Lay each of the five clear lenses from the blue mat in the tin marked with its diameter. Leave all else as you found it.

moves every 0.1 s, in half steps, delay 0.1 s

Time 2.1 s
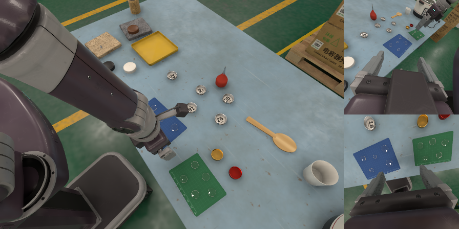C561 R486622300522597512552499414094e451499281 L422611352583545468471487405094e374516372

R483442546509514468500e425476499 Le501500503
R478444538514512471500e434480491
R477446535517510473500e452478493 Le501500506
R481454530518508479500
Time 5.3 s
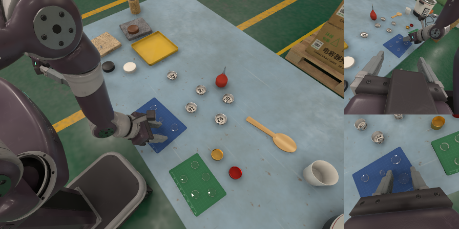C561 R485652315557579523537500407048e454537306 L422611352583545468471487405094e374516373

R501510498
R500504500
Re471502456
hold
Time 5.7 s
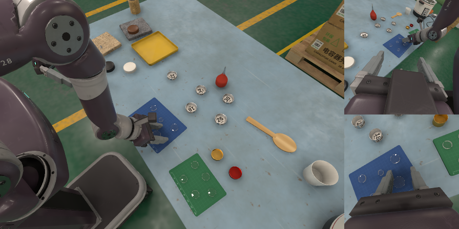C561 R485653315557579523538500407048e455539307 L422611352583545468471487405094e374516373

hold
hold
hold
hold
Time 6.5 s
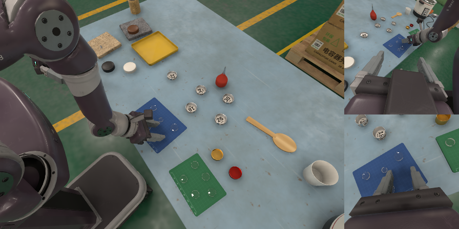C561 R480652319557579524538500407048e448538308 L422611352583545468471487405094e374516373

R469502518 L498498499
R482504513
R491504506
R494502501
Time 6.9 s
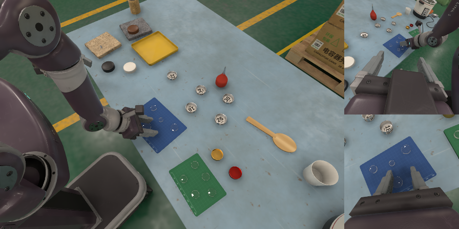C561 R475653322557578524538501407048e442539310 L422611352583545468471487405094e374516373

hold
hold
hold
R497498501498508499500
R492498505499516497500
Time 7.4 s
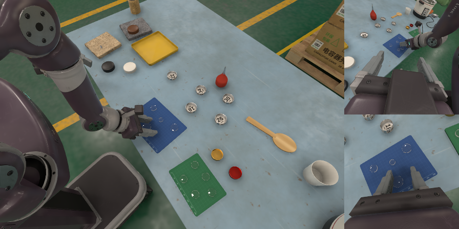C561 R475653322557579523537500407048e441539311 L422611352583545468471487405094e374516373

R487498509500526496500
R486500507500534496500
R485502509500536496500
R487506506499534494500
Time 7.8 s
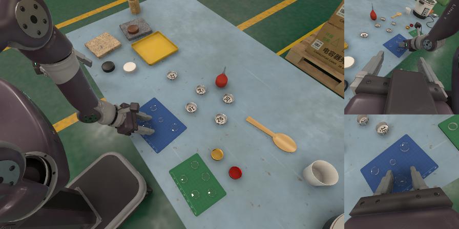C561 R473653324563577510517500401048e434540318 L422611352583545468471487405094e374516373

R492508502498526496500
R496508500499518497495
R498504499501512498500
R499502497500508500500
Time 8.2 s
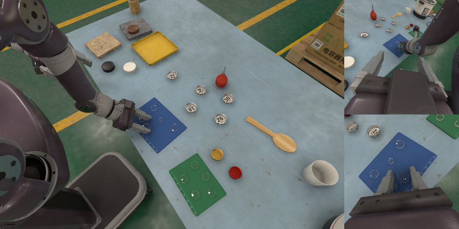C561 R471655325567575498499499400043e431543322 L422611352583545468471487405094e374516373

hold
R499500497
hold
R499498497500500500495
hold
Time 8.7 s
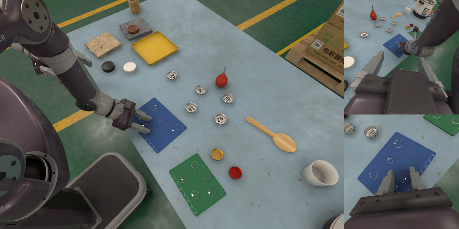C561 R471655325566575496496498400043e431543322 L422611352583545468471487405094e374516373

hold
hold
hold
hold
hold
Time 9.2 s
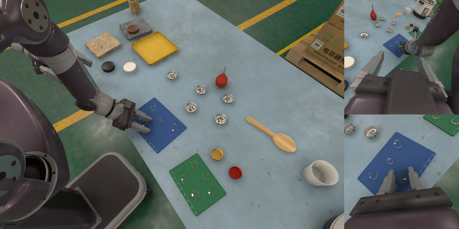C561 R471655325566575496496498400038e432543322 L422611352583545468471487405094e374516373

hold
R501500498500500500497
hold
hold
hold
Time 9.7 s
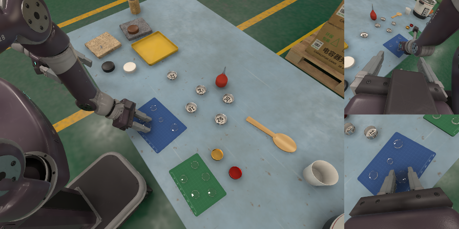C561 R471656325566575496496498400035e432543322 L422611352583545468471487405094e374516373

R498498499501500498496
hold
R499500497
hold
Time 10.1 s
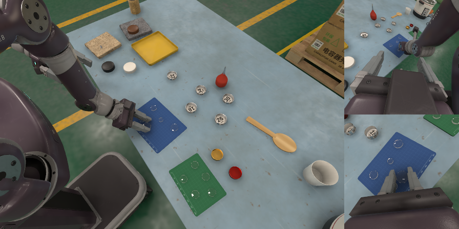C561 R471656325567574497496499400033e431544322 L422611352583545468471487405094e374516373

hold
R501490498500498500500
R506482502500496500500
R517472511500496500500
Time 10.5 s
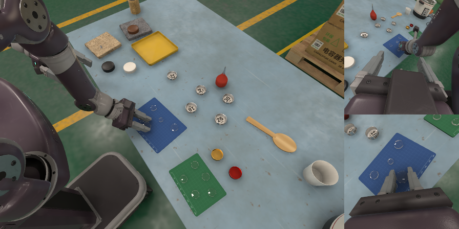C561 R472654325567574498498499400033e432542322 L422611352583545468471487405094e374516373

R531466522501494498500
R548466536501490498500
R562470547499488497500
R568476553500488496500
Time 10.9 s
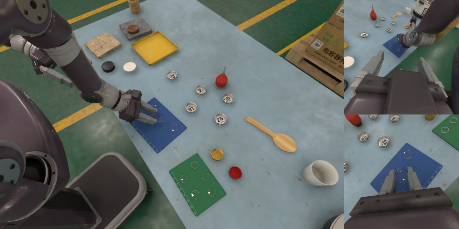C561 R481647333567574502505499400033e439536320 L422611352583545468471487405094e374516373

R575480557502488497500
R577486558502488497500
R573490556500486496500
R574492559502486494500
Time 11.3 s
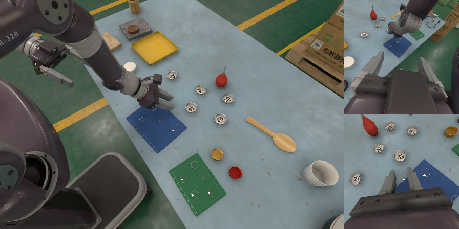C561 R500644347569572509515498401033e448537320 L422611352583545468471487405094e374516373

R574494559502486497500
R574498559502486497500
R574502559502486497500
R572508555502488497500
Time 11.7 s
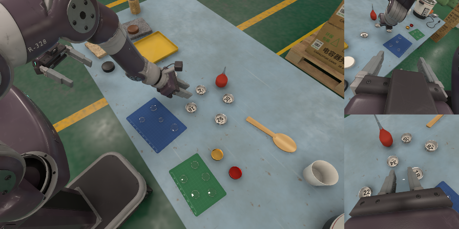C561 R514645358569571515523499403033e457543321 L422611352583545468471487405094e374516373

R563510550502488497500
R546512539502490497500
R532514528502492497500
R520514517
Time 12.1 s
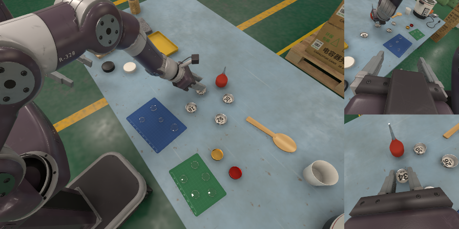C561 R526648368569569520530498405033e463550323 L422611352583545468471487405094e374516373

R509512508503496499500
R503508502
hold
hold
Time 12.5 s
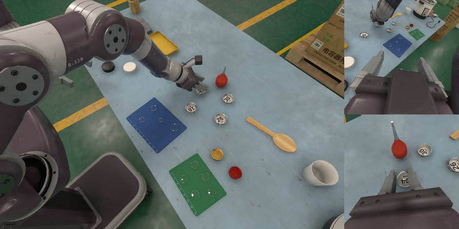C561 R527650369569569522531499405033e464553323 L422611352583545468471487405094e374516373

hold
R500502496
R501506491
R500506493
R499502494498500499506
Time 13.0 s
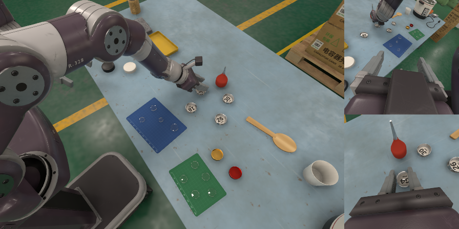C561 R527651368569569522531499405033e464554322 L422611352583545468471487405094e374516373

hold
R498500499
R498500499
hold
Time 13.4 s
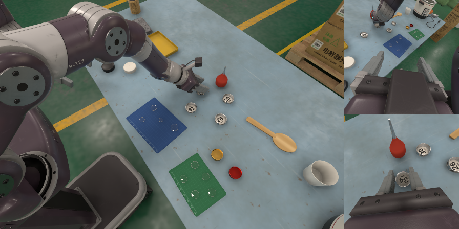C561 R527651368569569521531498405039e464554323 L422611352583545468471487405094e374516373

hold
R497490493
R493484488502500501505
R483478475501500503500
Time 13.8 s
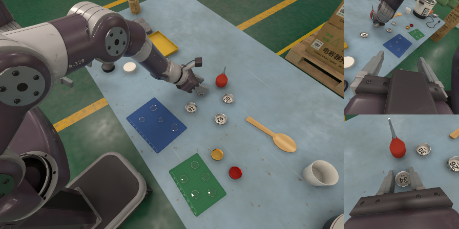C561 R526650367569569522531499405039e464552322 L422611352583545468471487405094e374516373

R474478459
R463482443499498502500
R455486429498498503500
R449490420
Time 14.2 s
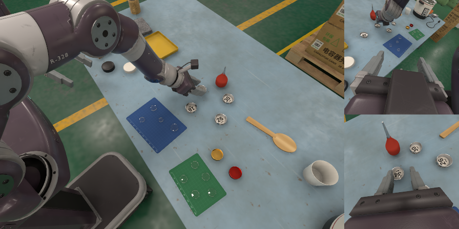C561 R520646357568570523532499405044e461544316 L422611352583545468470487405094e374516373

R446496418498500503500
R446504418498498503500
R447508419
R451512421498500503500
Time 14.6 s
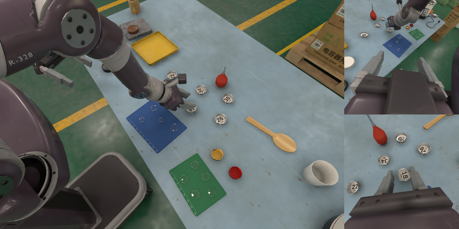C561 R508646340566572523534499406044e456539308 L422611352583545468470487405094e374516373

R455518429498500503500
R466522445
R474522462499500502500
R483518478
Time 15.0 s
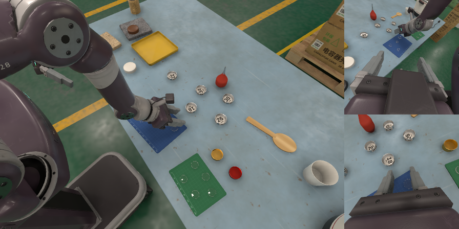C561 R500650327564573523534499406044e455540305 L422611352583545468471487405094e374516373

R493514488
R497510493
hold
hold
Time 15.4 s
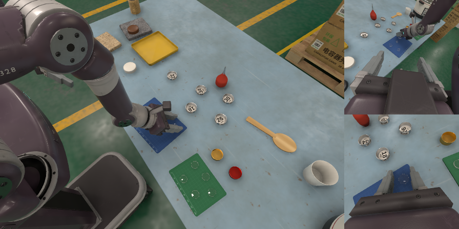C561 R499653325564574522534499406044e456542305 L422611352583545468471487405094e374516373

R498498499500498500500
hold
hold
R499506497
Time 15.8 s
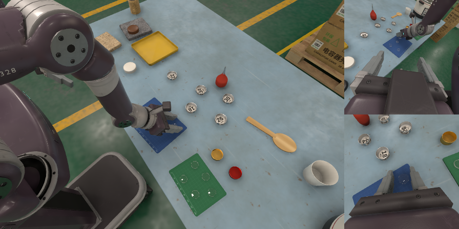C561 R498653325564574523535499406044e456542305 L422611352583545468471487405094e374516373

R496512495500502500495
R496510495
R497506498
hold
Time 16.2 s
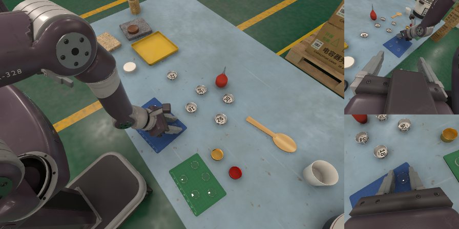C561 R498656325564574522534499406039e456544306 L422611352583545468471487405094e374516373

hold
R500498500500500500495
hold
hold
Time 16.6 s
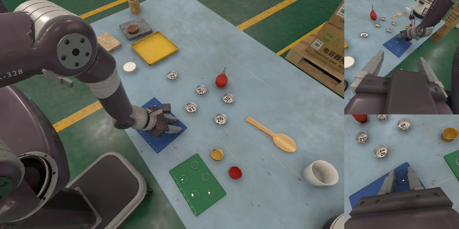C561 R498656325564574522534499406034e456544306 L422611352583545468471487405094e374516373

hold
R499498497500500500496
hold
R498498499500500500497
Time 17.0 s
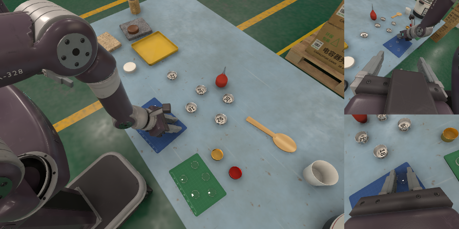C561 R498656325564574522534499406030e456544306 L422611352583545468471487405094e374516373

R498500499
hold
hold
R501490498
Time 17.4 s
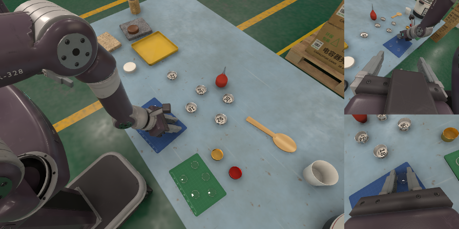C561 R498656325564574522534498406029e456544306 L422611352583545468471487405094e374516373

R506480502501498498500
R520470510
R536466518
R554466530501498498500
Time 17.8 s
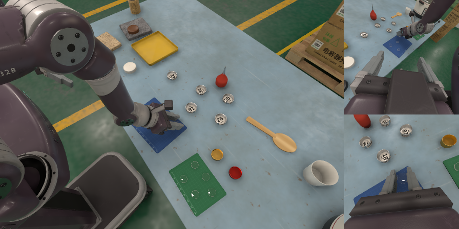C561 R504649328564573523535499406029e457540304 L422611352583545468471487405094e374516373

R570470540502498497500
R581476545502498497500
R584482547502498497500
R583488548502496497500
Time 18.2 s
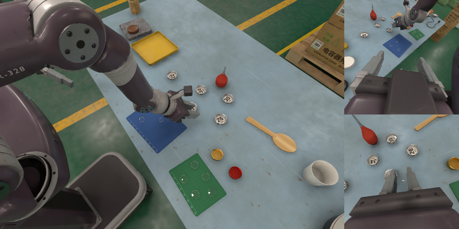C561 R522645338565571525537499407029e463540304 L422611352583545468471487405094e374516373

R585490549502496497500
R586494548502498497500
R584498547502496497500
R578504545502496497500
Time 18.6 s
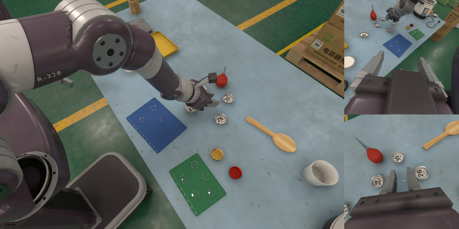C561 R538645348566570527539499408029e472546307 L422611352583545468471487405094e374516373

R570508540502498497500
R556512531502498497500
R540512523502498497500
R524512515
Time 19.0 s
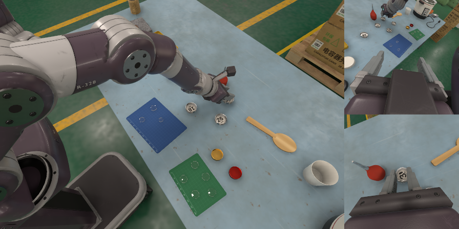C561 R552648355567569529540499408029e478555309 L422611352583545468471487405094e374516373

R511510509
R502508504
hold
hold
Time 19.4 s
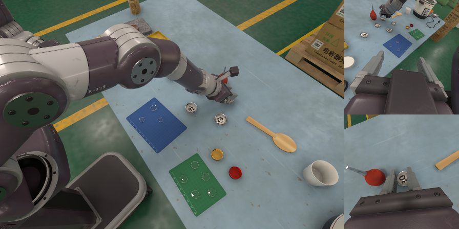C561 R553650356567568529540499408029e479558310 L422611352583545468471487405094e374516373

R498498499
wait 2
R499502497
R500508496501498498500
hold
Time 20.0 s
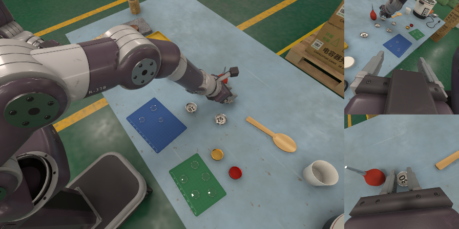C561 R553651356567568530541499409029e479559310 L422611352583545468471487405094e374516373

R499502497500500500506
hold
hold
hold
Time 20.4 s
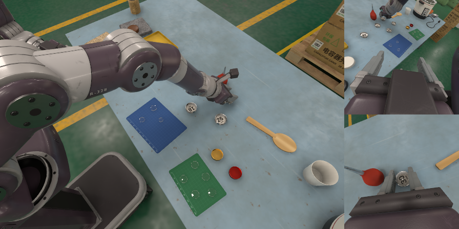C561 R553652356567568529541499409035e479559310 L422611352583545468471487405094e374516373

hold
hold
R495492497
R489484495500500500497
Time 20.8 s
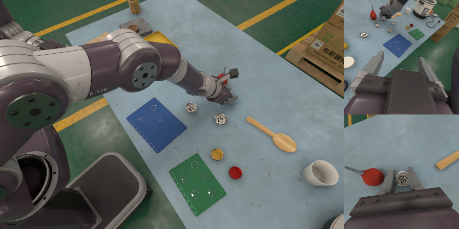C561 R552651355567568529541499409035e479559309 L422611352583545468471487405094e374516373

R473476490
R456474484499500502500
R436476478
R420480473498498503500e465450495
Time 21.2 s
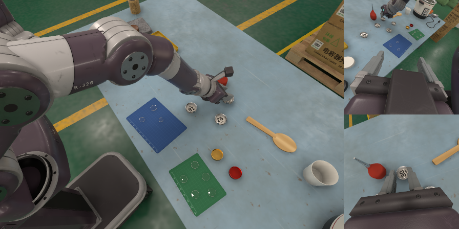C561 R544646353567568529541499409032e474551308 L422611352583545468470487405094e374516373

R412486470e464452496 Le500500500
R410492471498500503500
R406498468498500503500
R406498468498500503500
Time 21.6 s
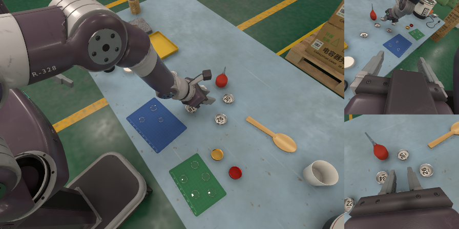C561 R524644346565570529542499409032e465541307 L422611352583545468470487405094e374516373

R408502470498500503500
R408506470498500503500
R409510468500500504500
R409512468500498504500
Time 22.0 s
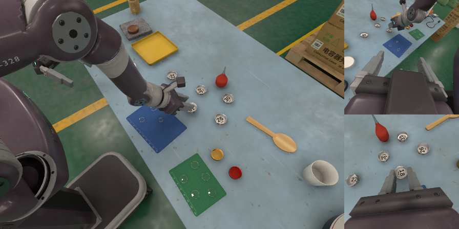C561 R505645340563572529542499409032e456537307 L422611352583545468470487405094e374516373

R414516471
R424522475499500502500
R442524479498500503500
R459524486
